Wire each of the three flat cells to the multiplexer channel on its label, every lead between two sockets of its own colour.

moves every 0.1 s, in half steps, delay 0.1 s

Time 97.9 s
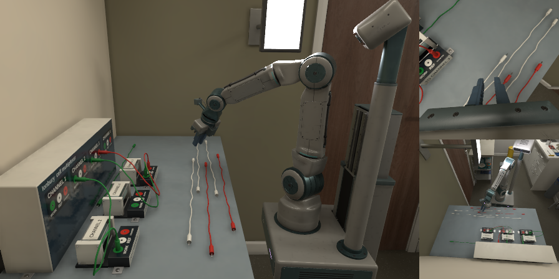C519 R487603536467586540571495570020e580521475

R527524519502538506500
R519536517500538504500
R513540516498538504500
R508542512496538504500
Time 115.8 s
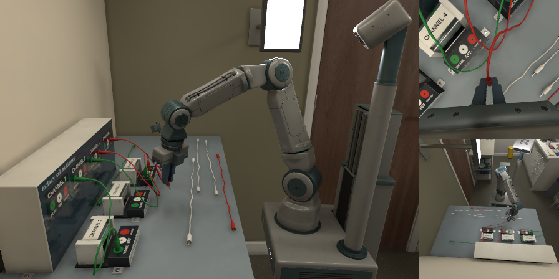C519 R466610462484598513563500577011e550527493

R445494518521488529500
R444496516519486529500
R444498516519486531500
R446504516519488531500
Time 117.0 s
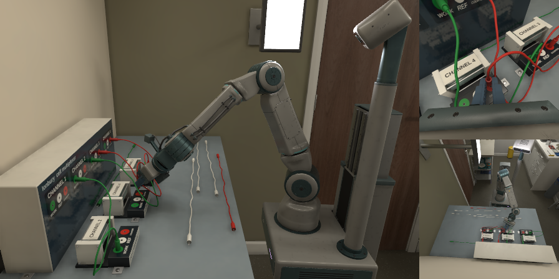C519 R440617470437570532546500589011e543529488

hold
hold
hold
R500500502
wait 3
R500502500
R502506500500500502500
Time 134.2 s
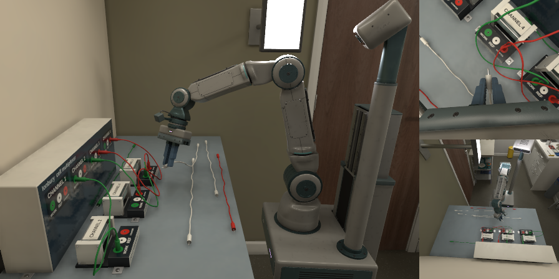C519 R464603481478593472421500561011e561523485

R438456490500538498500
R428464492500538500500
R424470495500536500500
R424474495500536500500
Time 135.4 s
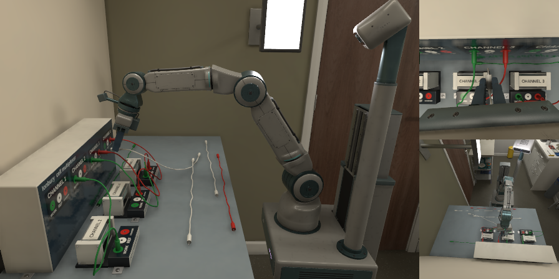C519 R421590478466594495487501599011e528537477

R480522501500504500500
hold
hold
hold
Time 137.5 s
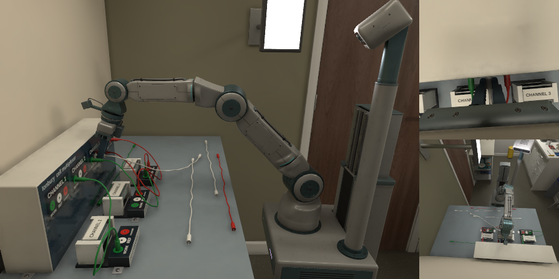C519 R408596478467594498496500600011e515548476

R474502497
R496504500500500502500
hold
hold
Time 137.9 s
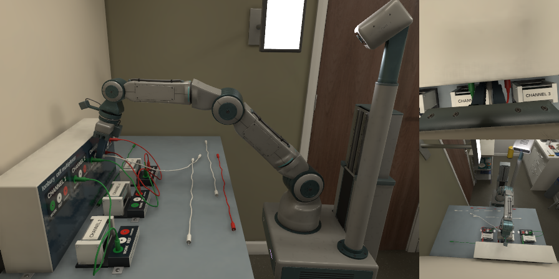C519 R407596478468595499496500600011e514549477

R498502500
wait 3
R500502500
hold
hold
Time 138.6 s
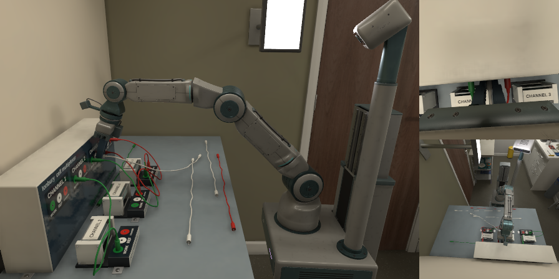C519 R407596478467595499496500600011e515548476

R500502500500500498510
R500502500500500498509
R500502500500500500500
hold
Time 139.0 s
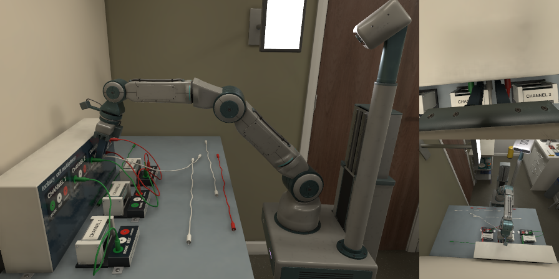C519 R407596478468595499496500600020e514548476

R506490500
R514474502500498498500
R530458509500492492500
R547450522502484486500
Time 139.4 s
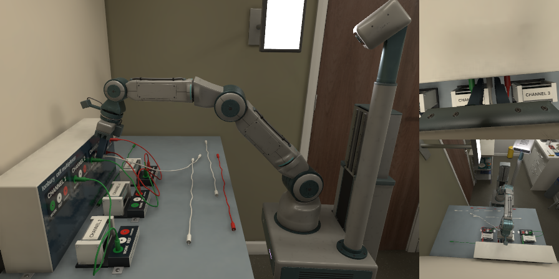C519 R409594478468595498496500600020e516547477

R559458538503478482500
R568472554503474478500
R568488564503470476500
R566502570505470476500
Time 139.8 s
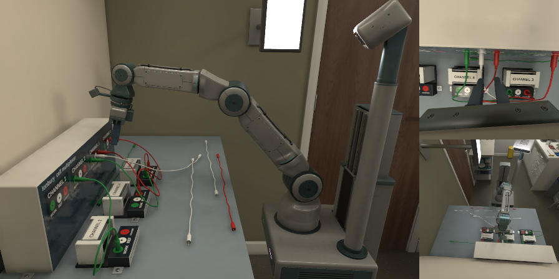C519 R421585485480598496481500598020e519544481

R566510570509470476500
R566512572509472476500
R564516572511472478500
R564520572511470478500
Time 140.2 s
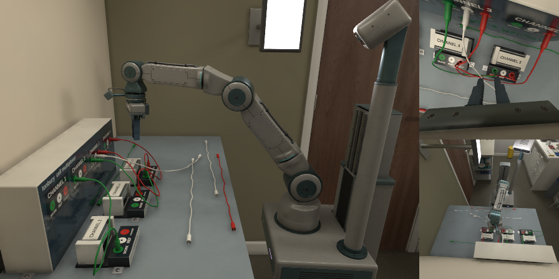C519 R433586498496600498462500592020e522541487

R564522572513470478500
R562524572513472480500
R560524572515472481500
R560526570517472481500
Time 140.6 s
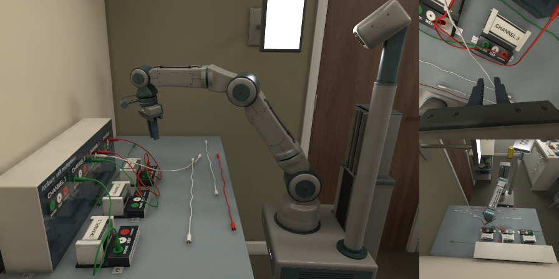C519 R449591516513599509440501580020e527538490

R558530570517470481500
R558532572517470483500
R558532572520472485500
R554534568520472485500
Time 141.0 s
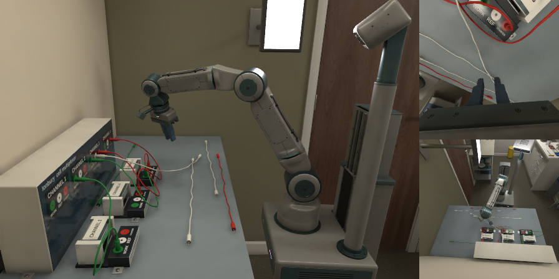C519 R460597529521595523426501567020e533534491

R552538568522470485500
R552540568522470487500
R552540566522472489500
R548544564522472491500
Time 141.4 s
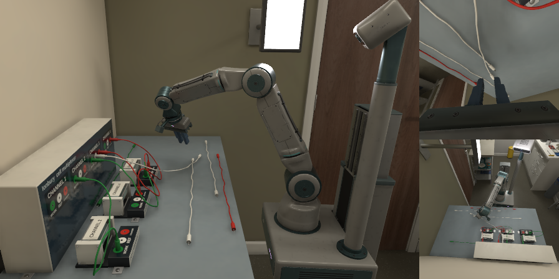C519 R474606546524587544412500547020e540531491

R542548563522472491500
R538548561522472493500
R528546551520476495500
R515542536516480497500
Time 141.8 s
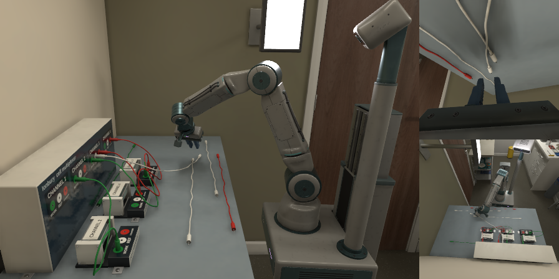C519 R482615558519578560405500530020e543529491

R505532520512486498500
R502516508
hold
R500498500
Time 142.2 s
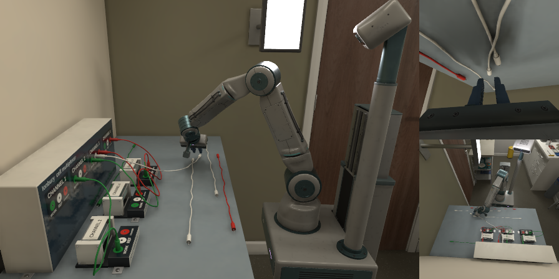C519 R485623565512571570402500517020e542530491

hold
R500506508
R503518522
R505530534
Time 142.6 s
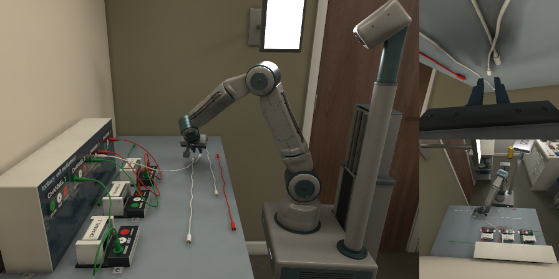C519 R485623565512571570402500517020e542530491

R507534536500502500500
R507532530
R503524522
R502516514500500500496
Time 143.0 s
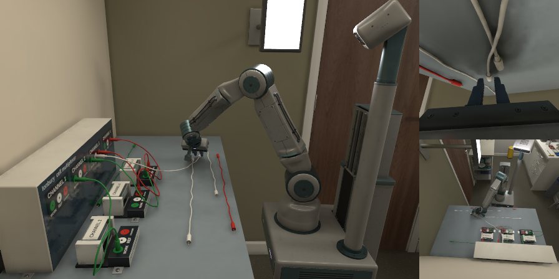C519 R487630572513571569402500518020e537533494

R502508508
R500504504
hold
hold
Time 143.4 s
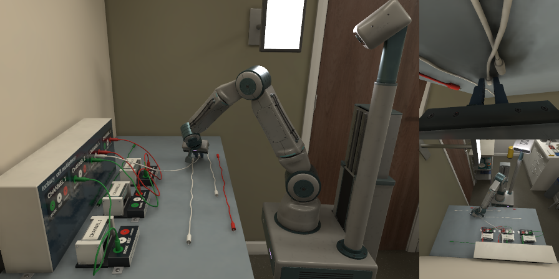C519 R487632575513571569402500519016e535534495

R500500500500500500484
hold
hold
hold
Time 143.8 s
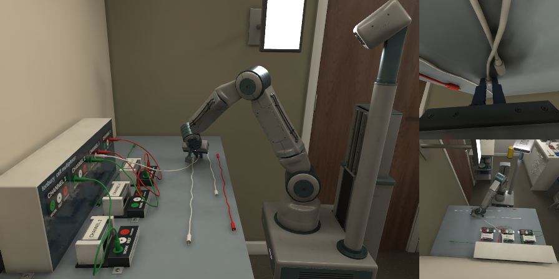C519 R487632575513571569402500519011e535534495

hold
R500498500
R500496498
R498484496
R494470492
R492456490
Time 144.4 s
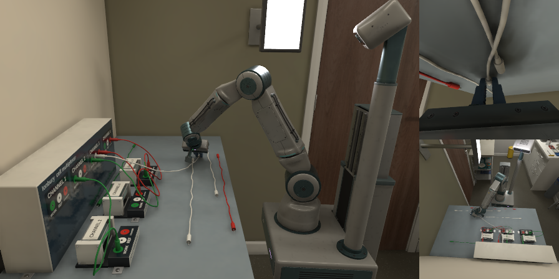C519 R487631574513571569402500519011e536533495

R492450490
R494464492
hold
R500500500
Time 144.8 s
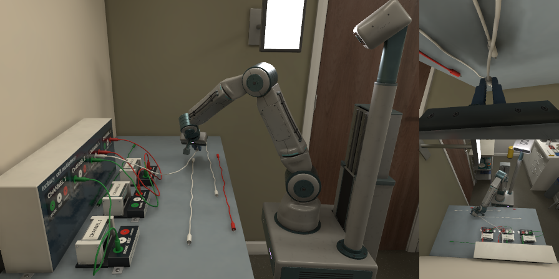C519 R485622572513571569402500518011e540531494

hold
hold
hold
R498486496492504502500
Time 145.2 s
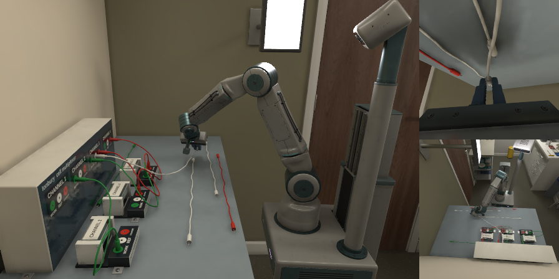C519 R485622572513571569402500519011e540531493

R498474490484510505500
R491468478476516507500
R481468467472518507500
R472472453468518509500
